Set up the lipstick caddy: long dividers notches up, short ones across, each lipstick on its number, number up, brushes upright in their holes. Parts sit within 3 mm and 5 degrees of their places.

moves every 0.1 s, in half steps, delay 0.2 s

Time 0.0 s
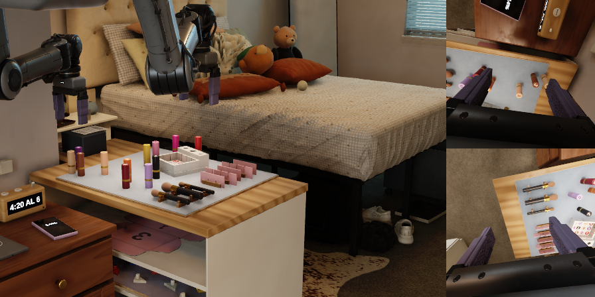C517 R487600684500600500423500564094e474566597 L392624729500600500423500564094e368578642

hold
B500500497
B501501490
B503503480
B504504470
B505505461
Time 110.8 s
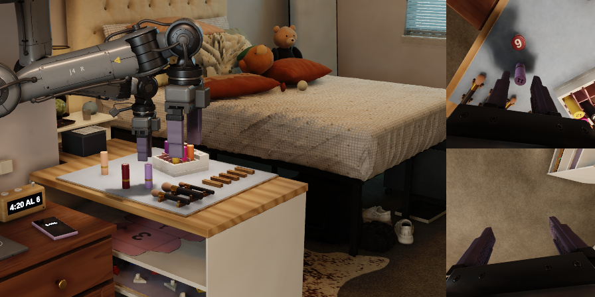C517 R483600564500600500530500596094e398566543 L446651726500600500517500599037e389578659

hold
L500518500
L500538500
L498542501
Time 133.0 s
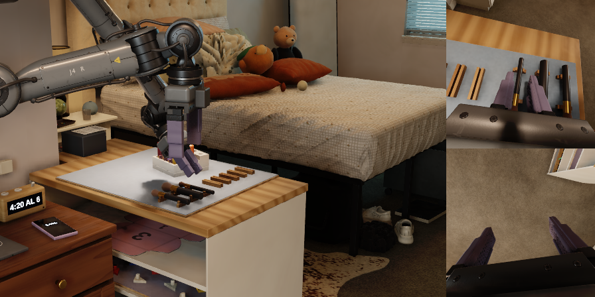C517 R483600564500600500530500596094e398566543 L484659713556571456438500422025e439560675

L498536501
L499538503
L499534503
L499526503500500500481
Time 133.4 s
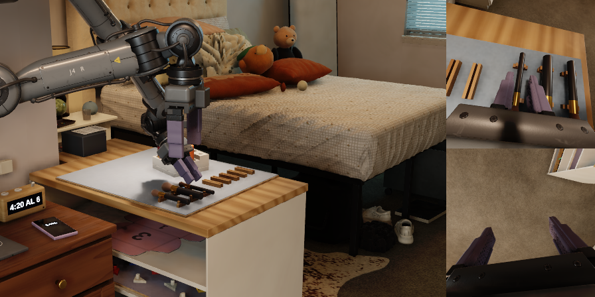C517 R483600564500600500529500596094e398566543 L484666713556571456438500422025e435561682

L500514500
hold
hold
hold
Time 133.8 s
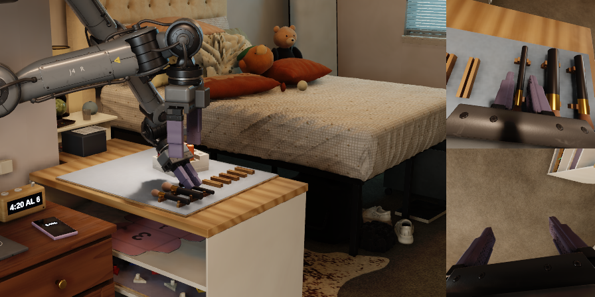C517 R483600564500600500529500596094e398566543 L483670713556571456438500422011e431561687

hold
L500498500
L498482501
L498466504501502502500
L501454516510508501500
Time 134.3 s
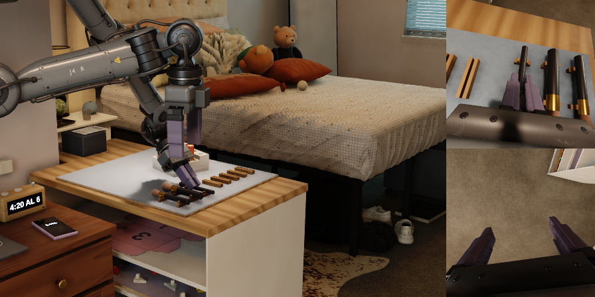C517 R483600564500600500529500596094e398566543 L483669713556571456438500422011e433561684

L500452531521516499500
L498458539533528500500
L496464543545538500500
L497462547551542498500
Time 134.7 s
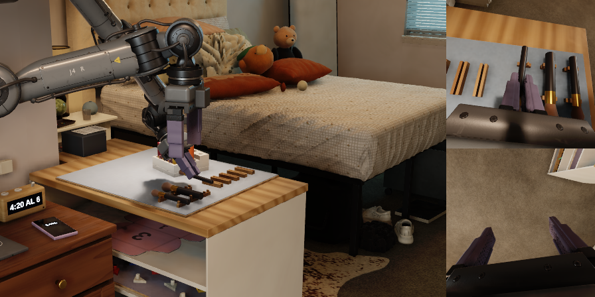C517 R483600564500600500530500596094e398566543 L483659718552576460431509428011e439560674

L496460554553542497500
L497456559551540498500
L497454559551540498500
L499454558551542498500
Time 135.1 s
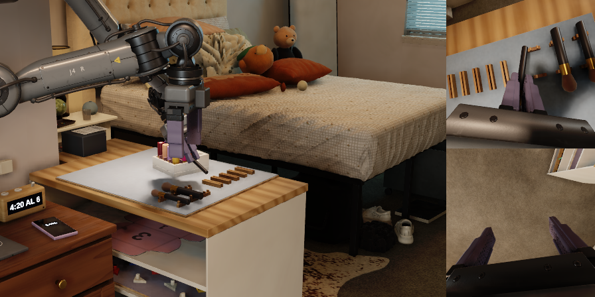C517 R483600564500600500530500596094e398566543 L482651729542588477413531461011e438563665

L499454558552542500500
L500452559554540499500
L501454558553540497500
L501454558551540498500
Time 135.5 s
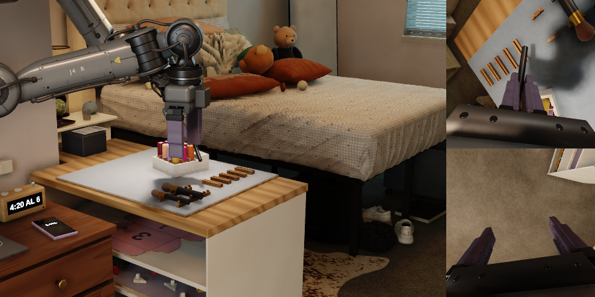C517 R483600564500600500530500596094e398566543 L482640742538592500408538505011e433567659

L500454557551540498500
L502460551553542497500
L503470543553542497500
L504478536551540498500
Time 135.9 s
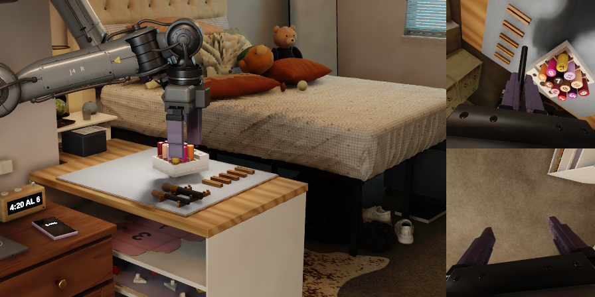C517 R483600564500600500530500596094e398566543 L482630755543587524417529547011e429569657

L502486534548538498500
L501502539537528498500
L502520544525518498500e492502536
L502546537513510499500e493500542
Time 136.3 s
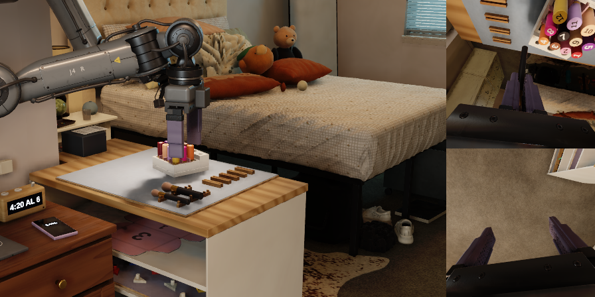C517 R483600564500600500529500596094e398566543 L483626763554574540436506576011e425571657

L500568519e492500540
L497566507
L498548501
L500526500
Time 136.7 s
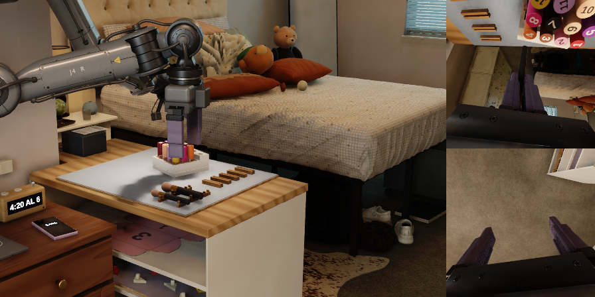C517 R483600564500600500529500596094e398566543 L483637769557571542441500580011e424571666

hold
hold
hold
L500500500
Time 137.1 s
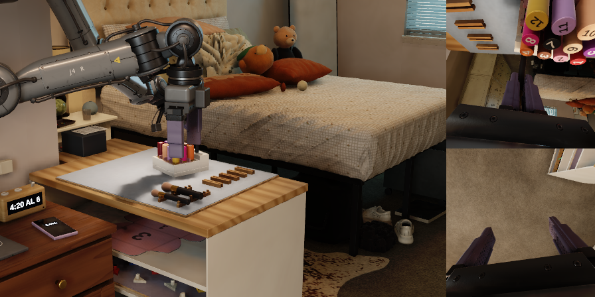C517 R483600564500600500529500596094e398566543 L483642770557571542440500580011e423571667

L504502502
L506502506
L507500507
L509500506499500503500
L510502508
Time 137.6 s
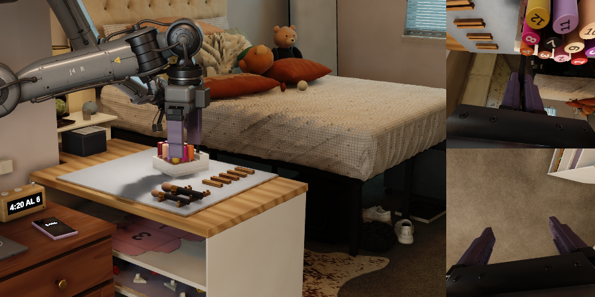C517 R483600564500600500529500596094e398566543 L484642770557571542440500580011e423570669

L509502506
L504506502
L501508502
L501510502
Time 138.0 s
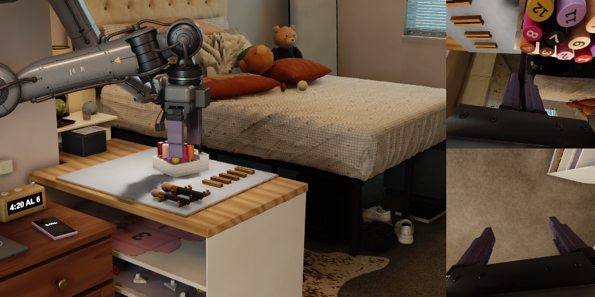C517 R483600564500600500529500596094e398566543 L486643772556571542440500580011e424570671

L500510500
L500510500
L499512498
L500512500
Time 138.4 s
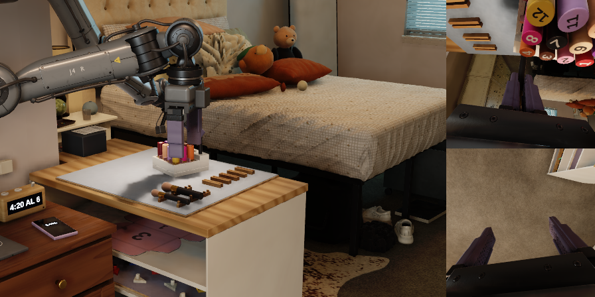C517 R483600564500600500530500596094e398566543 L486645772556571542440500580011e424569672

L500512500
L500510500
L500508500
L500510500
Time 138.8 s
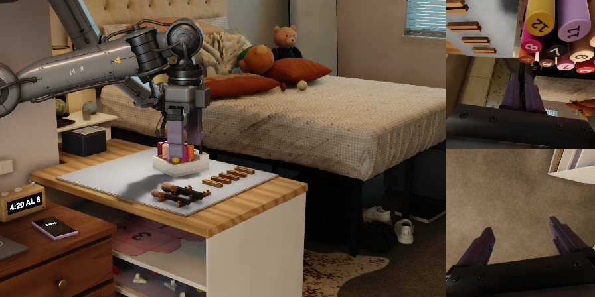C517 R483600564500600500530500596094e398566543 L486647772556571542440500580011e423569674

L500510500
L500510500
L500512500
L500510500
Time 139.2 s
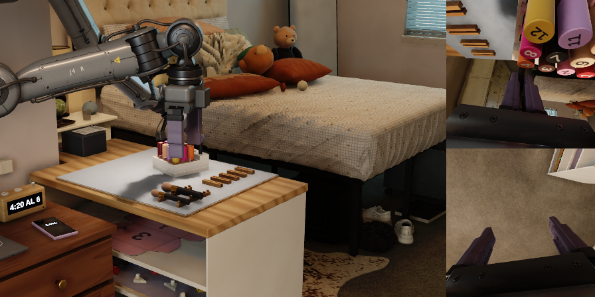C517 R483600564500600500529500596094e398566543 L486650772556571542440500580011e423569675

L499510498
L500510500
L498510501
L498506501
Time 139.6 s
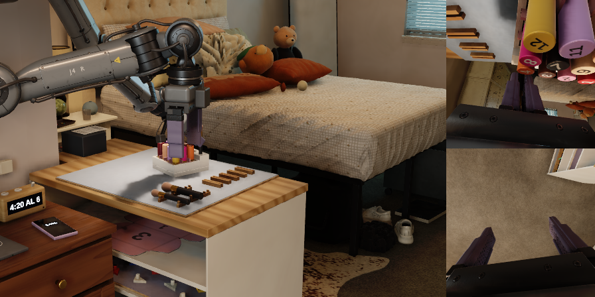C517 R483600564500600500529500596094e398566543 L486652772556571542440499580011e422569677

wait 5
L499502498
hold
hold
L498502501498500501510
L498502501498500501508
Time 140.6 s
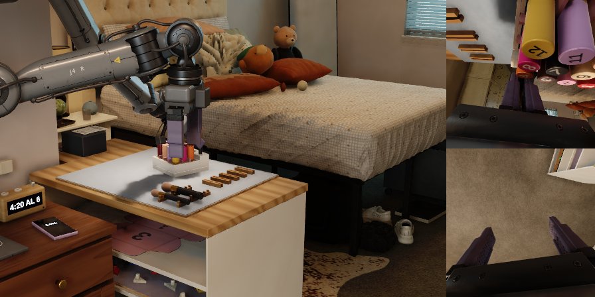C517 R483600564500600500529500596094e398566543 L486653772556571542440500580011e422569678

L499502498500500500500
hold
L499496498
L491486494
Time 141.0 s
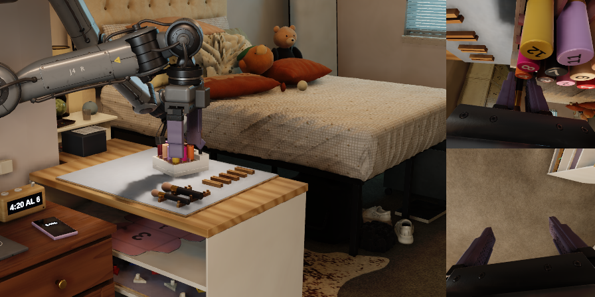C517 R483600564500600500529500596094e398566543 L486653772556571542440500580019e422569678

L480476484
L469464465e497516428
L462460448498500501516e497516409
L468474438490494499500e500508417
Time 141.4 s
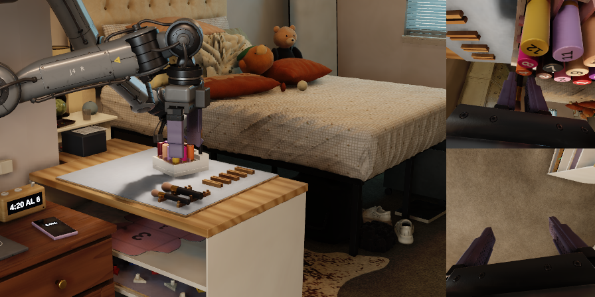C517 R483600564500600500530500596094e398566543 L482649769556572542440500580019e421571668

L479492440480486498500e508500438
L489502453467476500500e523492464
L493508462453468501500
L495508465449466502500
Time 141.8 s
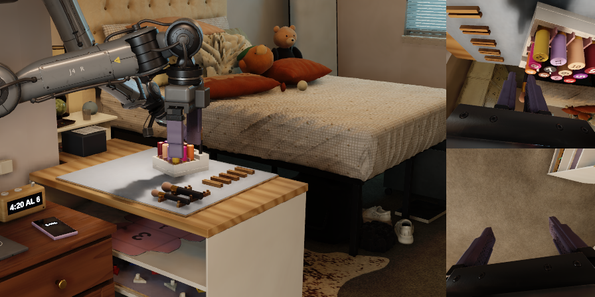C517 R483600564500600500530500596094e398566543 L476645756553576537435509575031e423572654

L494510461446466501500
L496514453446464501500
L497516447447464503500
L498516440447466503500
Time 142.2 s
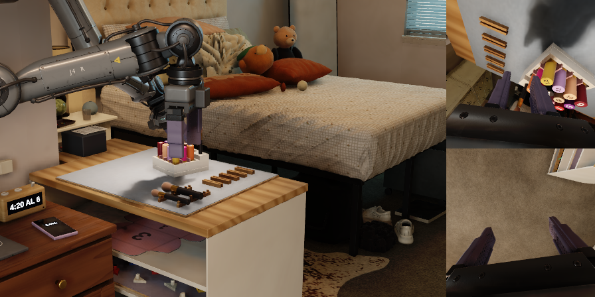C517 R483600564500600500530500596094e398566543 L475647748546587518418533547035e429569655

L499516442448466500500
L499516442448466500500
L499516439447466503500
L499516439447464503500
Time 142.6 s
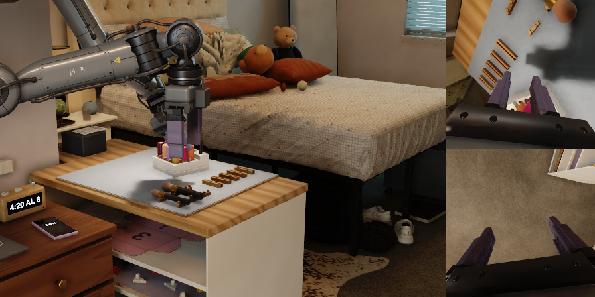C517 R483600564500600500530500596094e398566543 L475650735544590494411544508035e433567657

L500514441448466500500
L501512442448466500500
L501512442447466503500
L501512442449466502500
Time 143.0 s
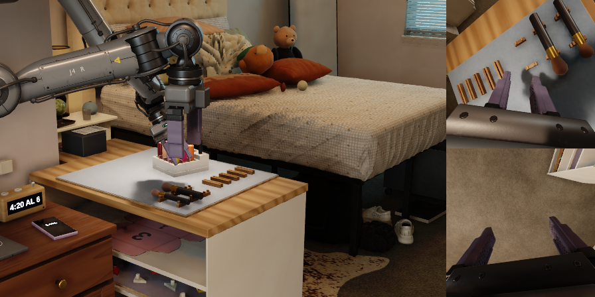C517 R483600564500600500530500596094e398566543 L475654721548583471414538467035e436565660

L502510444448466500500
L503510448451468500500
L502508454458472501500
L501506464467478500500
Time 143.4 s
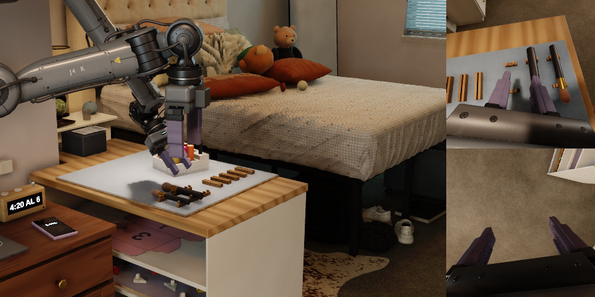C517 R483600564500600500530500596094e398566543 L475656709558568454427517434035e437564665

L499504477477486501500
L499502491488494500500
hold
hold
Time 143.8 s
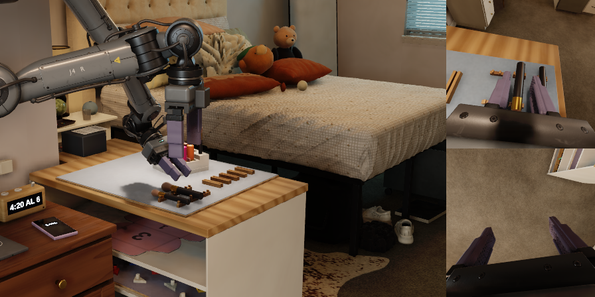C517 R483600564500600500530500596094e398566543 L475657702565557449438501422035e436564667

L500500500501500502500
hold
hold
L500516500
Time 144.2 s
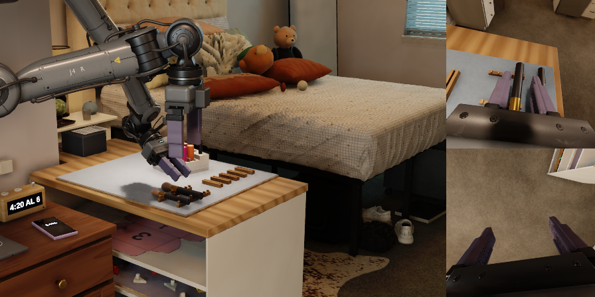C517 R483600564500600500529500596094e398566543 L475657702564557449438500421035e436564667

L500530500
L498536501
L499538503
L500536500
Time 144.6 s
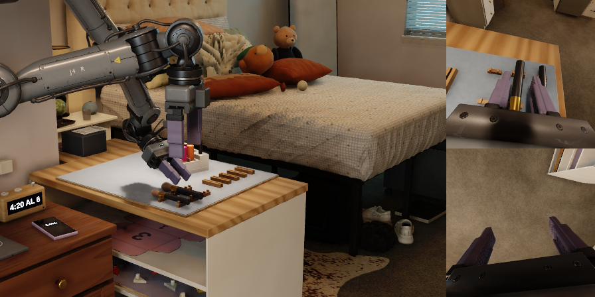C517 R483600564500600500530500596094e398566543 L475662702564557449438500422035e434564672

L500526500500498500476
L500514500
hold
hold
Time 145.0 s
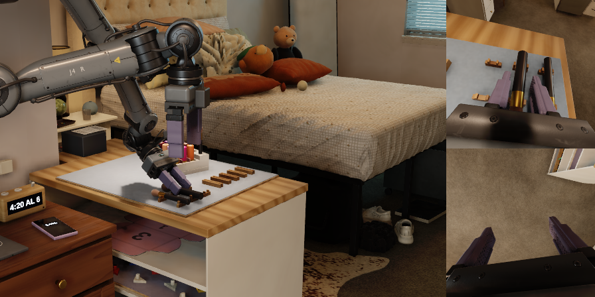C517 R483600564500600500529500596094e398566543 L475668702565557449439500421035e430565678

L499500498
hold
L499498498
L500482500
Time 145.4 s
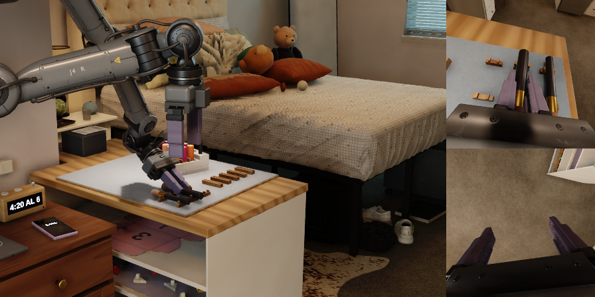C517 R483600564500600500529500596094e398566543 L475669702565557450439500421020e430565678

L499464503501502502500
L501454516507506500500
L500452533516514499500
L498456549531526500500
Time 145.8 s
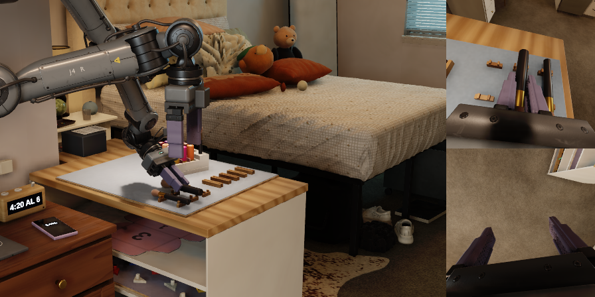C517 R483600564500600500530500596094e398566543 L475663703564558450438501422020e434564672

L498460556544536498500
L500456564551540498500
L498452572553542497500
L500448578553542497500
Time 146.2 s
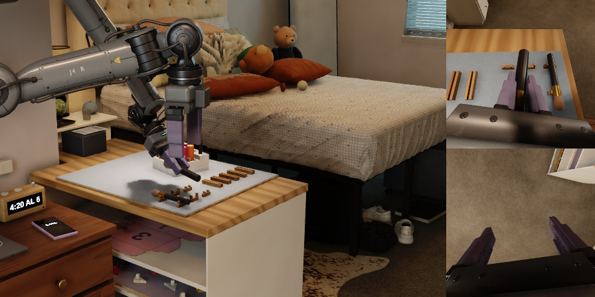C517 R483600564500600500529500596094e398566543 L475654714554571454423520440020e435565666

L500448578551542498500
L500448578551542498500
L501448580551540498500
L501446580554540499500
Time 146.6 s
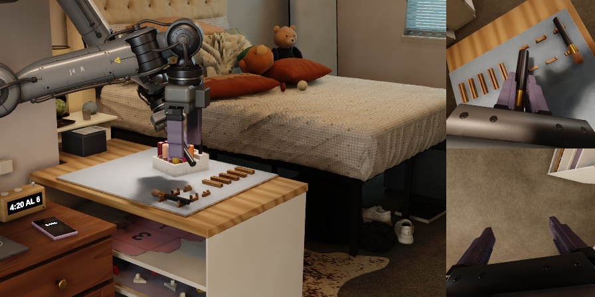C517 R483600564500600500530500596094e398566543 L475642731542586470409537480020e432567665

L501444580554540499500
L501444580551542498500
L502444582551542498500
L504448578553540497500
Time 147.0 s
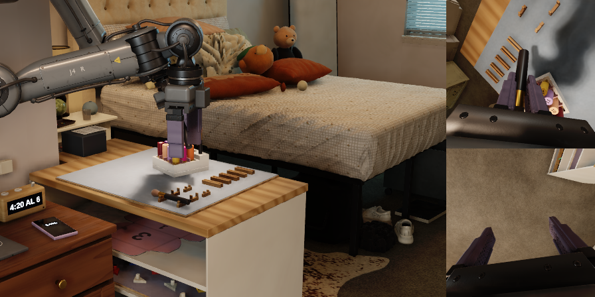C517 R483600564500600500530500596094e398566543 L475630748537593495410537524020e427569667

L504454571553540497500
L503466562551540498500
L504478554549540500500
L504496552539532499500
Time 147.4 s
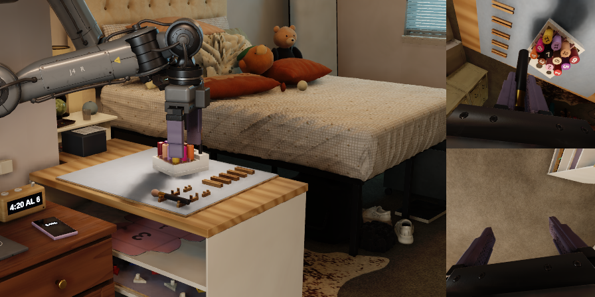C517 R483600564500600500530500596094e398566543 L476619765540590519425520563020e424570668

L503516550529522498500e503494519
L502546541516510499500
L502574525504502500500
L498586511
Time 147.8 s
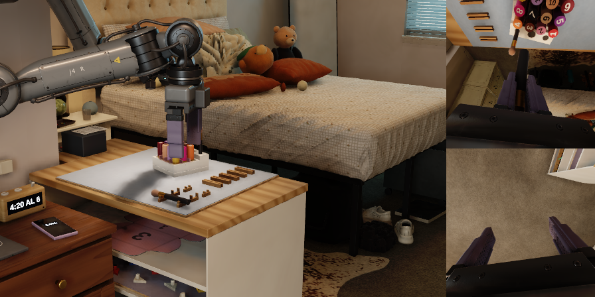C517 R483600564500600500529500596094e398566543 L477620776546582533441501581020e424569673

L499584503
L499572498
L499550498
L499524498
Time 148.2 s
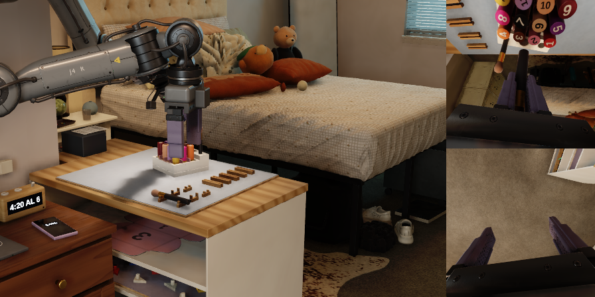C517 R483600564500600500530500596094e398566543 L477638779546582534441500581020e422569679

L499508498
hold
hold
hold
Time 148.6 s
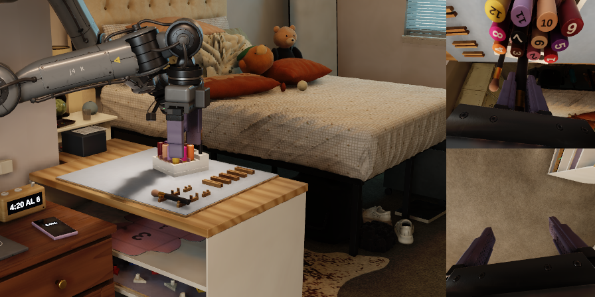C517 R483600564500600500530500596094e398566543 L477643778546582534441500581020e421568680

L504500502
L509500506
L510500508
L508500509
L509502506
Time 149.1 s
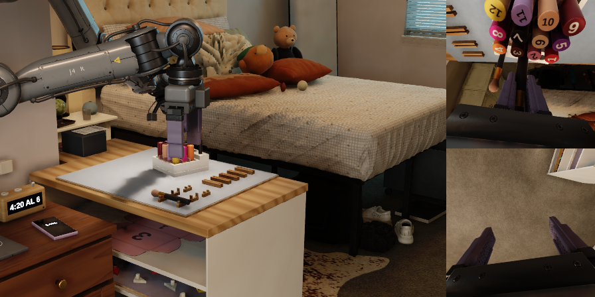C517 R483600564500600500530500596094e398566543 L478643779546582534441500581020e422568681

L509502506
L505504504
L500508500
L499512498
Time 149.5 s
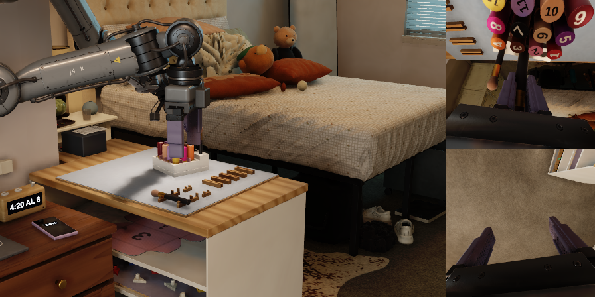C517 R483600564500600500530500596094e398566543 L480643781546582534441500581020e422566684

L500512500
L501508502
L500508500
L498510501
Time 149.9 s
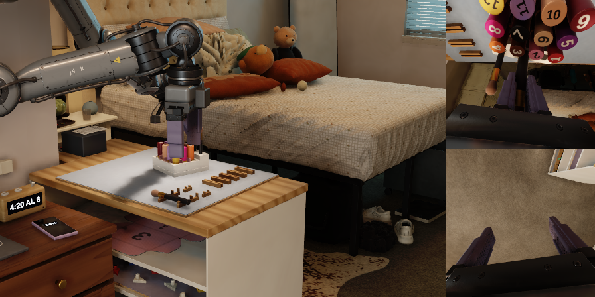C517 R483600564500600500530500596094e398566543 L480646781546582534441500581020e422566685

L498512501
L500510500
L500510500
L500510500
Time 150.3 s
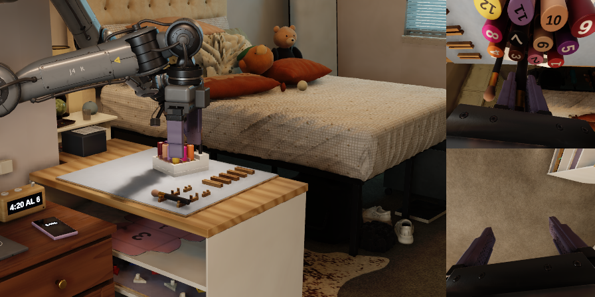C517 R483600564500600500530500596094e398566543 L480648781546582534441500581020e422566686

L500510500
L500510500
L500510500
L500510500
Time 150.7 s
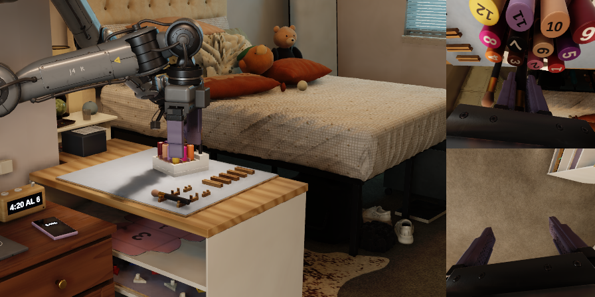C517 R483600564500600500529500596094e398566543 L480650781546582534441500581020e421565688

L500510500
L500510500
L500510500
hold
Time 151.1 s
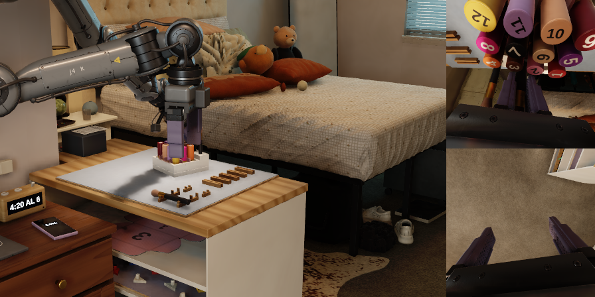C517 R483600564500600500529500596094e398566543 L480653781546582534441500581020e421564690

hold
L500500500500500500510
L500500500500500500508
hold
hold
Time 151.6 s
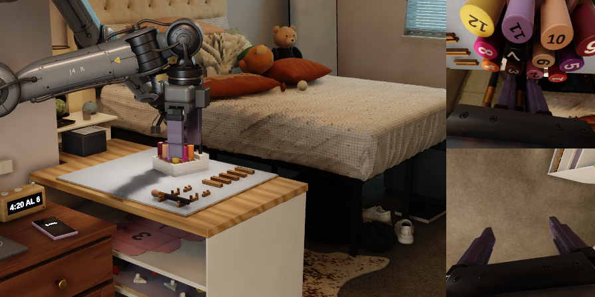C517 R483600564500600500530500596094e398566543 L480654781546582534441500581020e421564691

hold
L495492496
L487478491
L476460480e500526436
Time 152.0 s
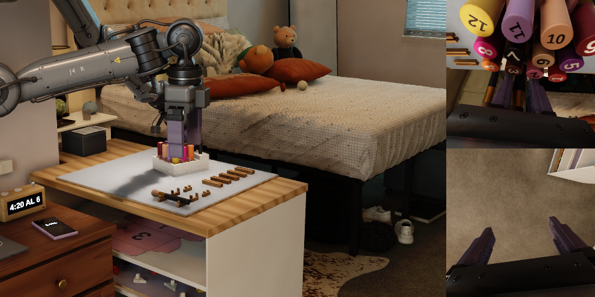C517 R483600564500600500530500596094e398566543 L479653781546582534441500581028e421565689

L465440468
L460436447
L458444430500500500503
L466462427491492501500
